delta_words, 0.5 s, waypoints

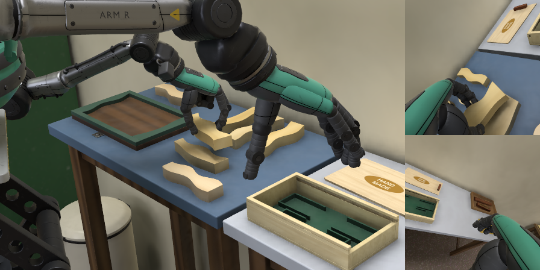R 84 369 719, 0 100 0, 96 0 28, 96, tips 15 -12 123, 21 106 124, 4 106 125, -13 107 122, -28 104 102. L -36 566 1287, 1 100 3, -97 2 -25, 35, tips 15 -20 124, 24 -70 125, 6 -71 125, -10 -41 57, -22 -41 51. Base. Camera 638, -3 41 91, 100 8 0

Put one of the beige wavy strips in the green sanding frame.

R right 0 L left 69 down 1 away 81 tipaway 2 ccw 55 tipleft 2 close 15t502480496i499509498m500510497r500499499l500500500 B500500500
